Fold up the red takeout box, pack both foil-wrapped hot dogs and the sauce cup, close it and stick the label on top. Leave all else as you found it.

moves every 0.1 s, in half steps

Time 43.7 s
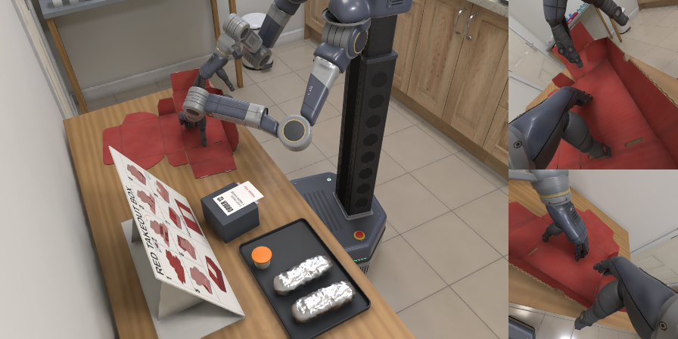C543 R454711573507600502404507474096t515488623i521605625m504606625r488606622l472605602e491707636 L440728542497600503537503407096t515509623i521396625m504394625r488393622l472396603e518689486

R500582496500502500500 Lm502508501
R493578498499500498500
R481552494500500494500
R466518489503500490500
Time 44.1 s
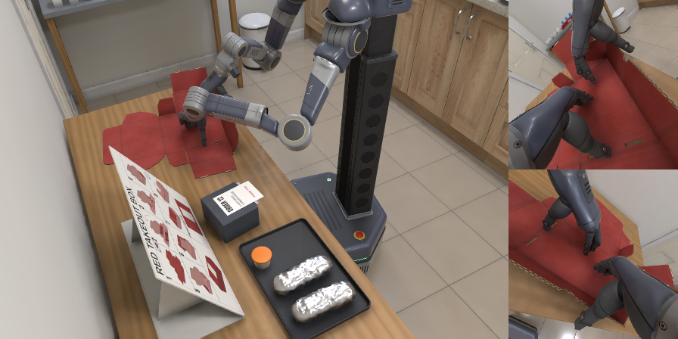C543 R452725572511599503404511474096t515486623i521605625m504606625r488606622l472605602e500712639 L440728542497600502537503407096t515510623i521396625m504394625r488393622l472396603e518689486

R460496490504500483500
R465492492506500476500 Lm502508502
R476498494506500472500t500503501
R486508497506500472500 L507518497
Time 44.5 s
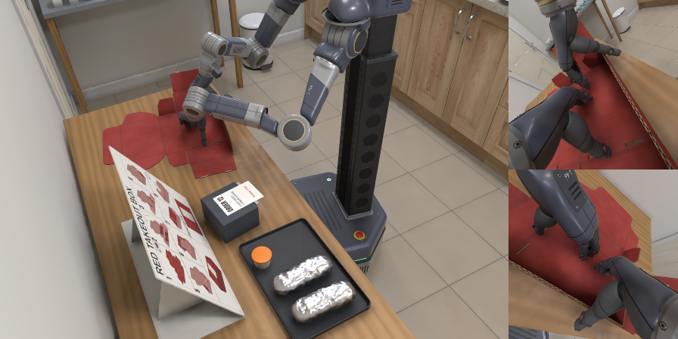C543 R446723570528596508408529475096t515486622i521605625m504605625r488606622l472605602e488705634 L440728542497600502537503407096t516510623i521396625m504394625r488393622l472396603e518689486

R493510498505500479500 L505496490499500496500m501508503
Rt500504501 L499466481501500497500
Rt500505502 L488446462510496503500t501501500m500503501
Rt500506502m500504501 L485444444519494506500t499503500m499495499
